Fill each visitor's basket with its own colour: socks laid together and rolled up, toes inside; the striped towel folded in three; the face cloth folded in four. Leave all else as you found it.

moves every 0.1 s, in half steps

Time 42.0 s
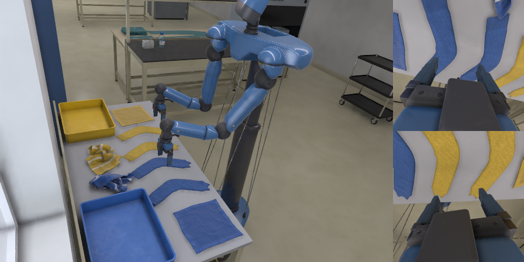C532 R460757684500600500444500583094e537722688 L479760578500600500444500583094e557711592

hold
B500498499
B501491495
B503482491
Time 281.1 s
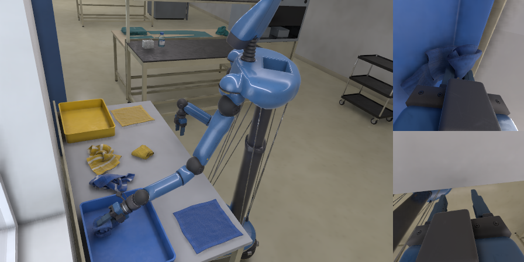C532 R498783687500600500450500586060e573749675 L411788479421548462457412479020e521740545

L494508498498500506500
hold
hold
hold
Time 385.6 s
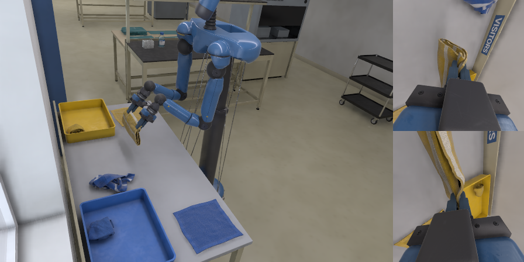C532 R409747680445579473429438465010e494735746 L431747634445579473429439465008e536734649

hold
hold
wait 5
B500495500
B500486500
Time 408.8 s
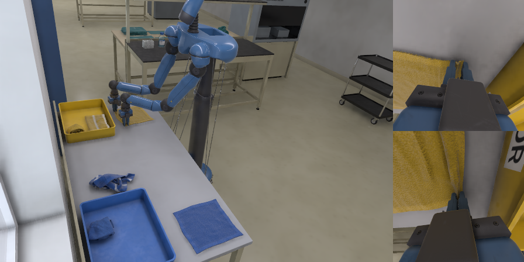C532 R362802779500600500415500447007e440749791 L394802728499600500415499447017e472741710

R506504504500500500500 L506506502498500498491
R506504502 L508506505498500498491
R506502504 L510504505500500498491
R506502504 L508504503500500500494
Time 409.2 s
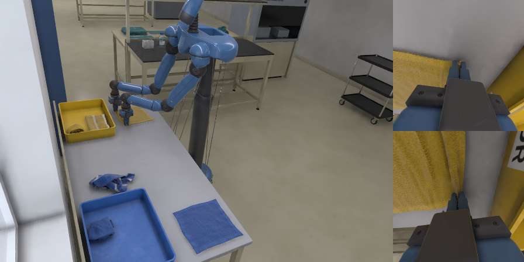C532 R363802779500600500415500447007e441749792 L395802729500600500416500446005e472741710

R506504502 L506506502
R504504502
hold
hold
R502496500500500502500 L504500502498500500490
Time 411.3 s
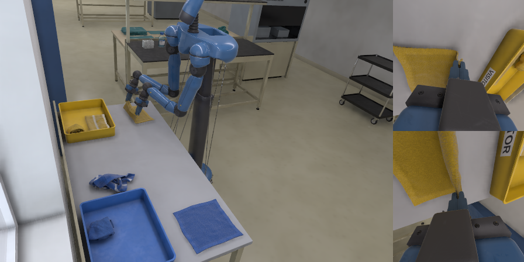C532 R385783792468593480421462451004e479754795 L413784740470593481421464450004e496751712

hold
hold
R502498500
hold
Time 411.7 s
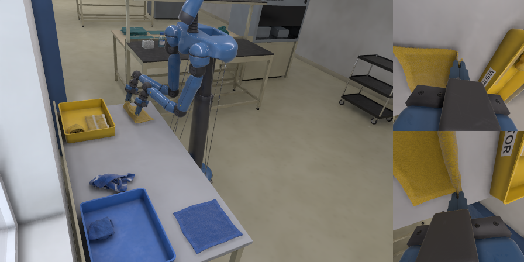C532 R384783792468593481421463451004e479754795 L413784740470594481421465450004e496751712

R498500496 L498500498 B499499500
R496500494 L496500494 B497498500
R495500492 L495500492 B496497500
R493500489498500502500 L493500489 B494497500
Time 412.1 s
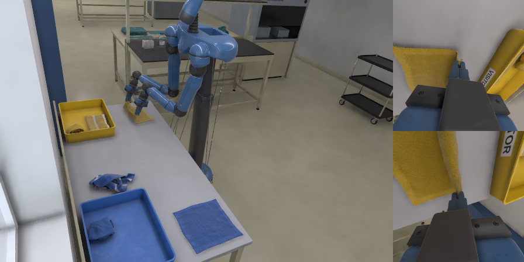C532 R384783792468593481421463451004e479754797 L412784740470594481421465450004e497751713

R491498487 L491498485 B493496500
R491498483 L491498483 B491494500
R489498481 L489498481 B490493500
R485500479 L485500479 B489493500
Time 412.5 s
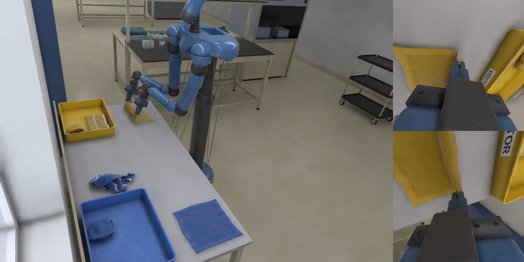C532 R384783792468592480421462451004e479754801 L413784740470594481421465450004e498751716

R486500477 L485500479 B489493500
R486500475 L486500475 B488493500
R484498475 L484500473 B487492500
R484498473 L484498473 B487492500
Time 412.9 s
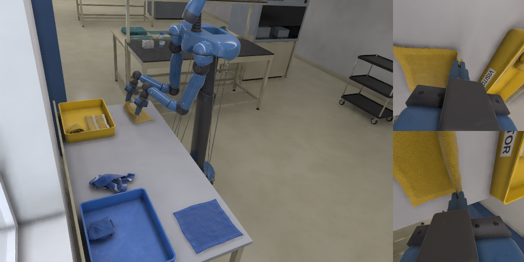C532 R384784792468593480421462451004e479754806 L413784740470594481421465450004e500751720

R484498473 L484498473 B487491500
R484500475 L484500475 B486492500
R484500475 L484500475 B486492500
R484500475 L484498475 B487492500
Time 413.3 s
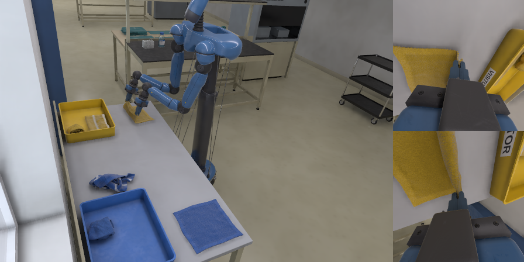C532 R384784792468592480421462452004e479754812 L413784740470594481421465450004e503750725

R486498475 L486498475 B488492500
R486498477 L486500477 B489493500
R487500479 L487500479 B490494500
R487500481 L489500481 B491494500
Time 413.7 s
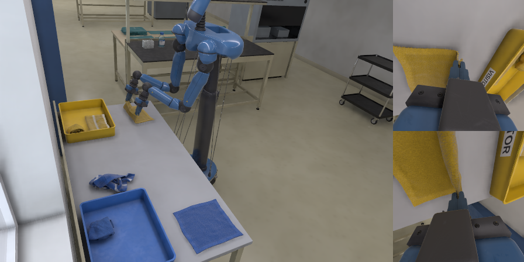C532 R384783792468592480421462451004e478754816 L413784740470594481421465450004e504750729

R491498483 L489500483 B492495500
R493498487 L491498487 B494496500
R495500492 L495498490 B495497500
R495500492 L497500492 B497498500
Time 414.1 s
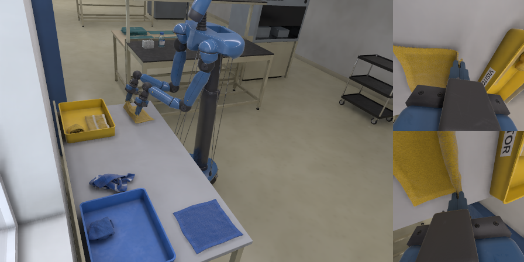C532 R384783792468592480421462451004e478754819 L413784740470593481421465450004e505750731

B498499500
hold
hold
hold
hold
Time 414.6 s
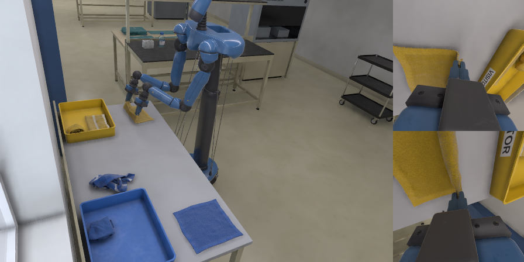C532 R384783792467592480421462451004e478754819 L413784740470594481421465450004e505750731

R504504504498500502500 L510502505498500502500
R509508509498500504500 L521506512498500506500
R519514515498500506500 L533512518495500508500
R525520520496500506500 L538516523495500510500
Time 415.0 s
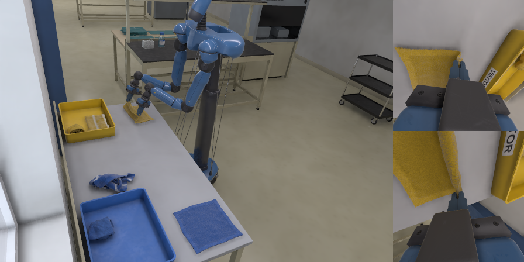C532 R386785794466591479422460452004e482754820 L417786743467592479422461451004e510751731

R529524520495500508500 L542522525495502510500
R531524520495500508500 L540524525495502510500
R534528523495500510500 L538526523493500510500
R536530523495500510500 L536530523493500510500
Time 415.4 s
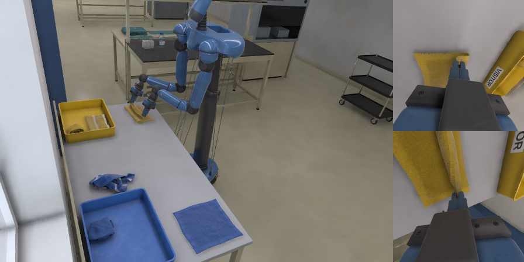C532 R393791798461589475425454453004e494754822 L426791748461589476425454453004e520753730

R534532523495500510500 L536534523495500508500
R531532520495500508500 L535534521495500508500
R525528516496500506500 L527526516496500506500
R517520509498500504500 L519520511498500504500
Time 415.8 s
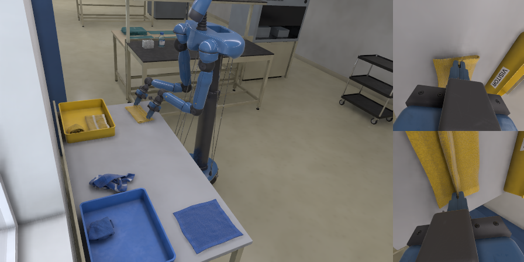C532 R400798803456585472428448455004e506752821 L433798753456585472428448455004e527754728

R508510505
R502504502500500502500 L502504500
R500500500
hold
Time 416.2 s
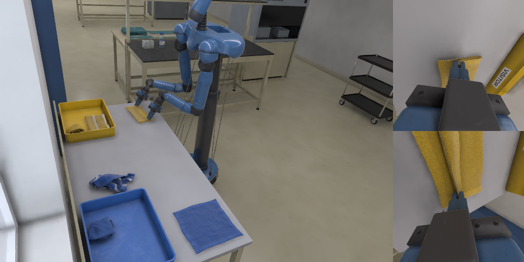C532 R401799803455585472428447455004e508752821 L434799753455585472428447455004e528754727

hold
hold
R504500502500500498500 L506500502
R508500505502500496510 L510500507502500498510
R508500505502500496505 L508498505502500494505
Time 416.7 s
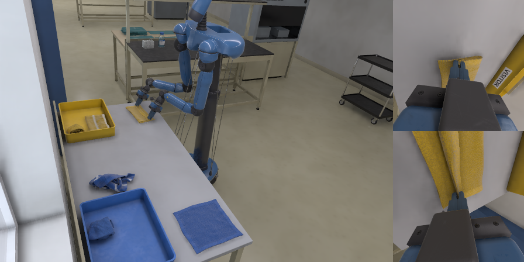C532 R402799804456586473427449455004e508752821 L435799754456586473427449454004e528754727

R506498502502500494511 L504498502502500494511
R502498502504500494500 L502498502504500494500
R500498502504500494507 L502498502504500494513
R504500502505500492500 L504498502505500492500
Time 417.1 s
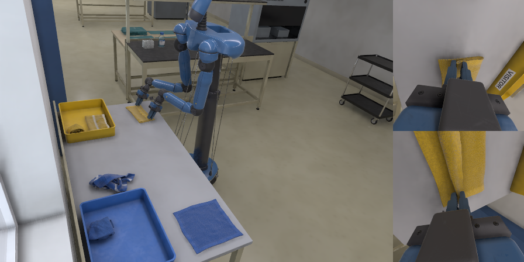C532 R403799804460588475425453453009e506752821 L436799754460588475425453453013e527754728

R506500504505500490517 L506500504507500490512
R512500507509500487500 L512500507509500487500
R517500509511500483500 L517500509509500483500
R523500514511500481500 L521500514511500481500
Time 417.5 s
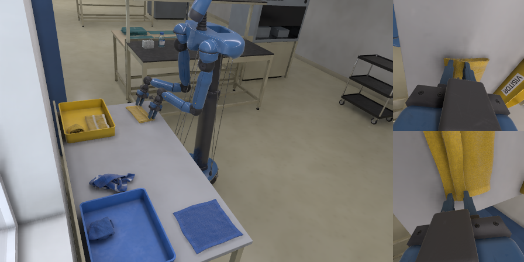C532 R406799806470594482420465450026e503753822 L439799756471594482420465450025e526754728

R527500518511500481500 L527502516511500481500
R531502518511500481500 L531502518511500483500
R531498518511500483504 L533498520511500483504
R529486518511500483500 L529484518511500481500
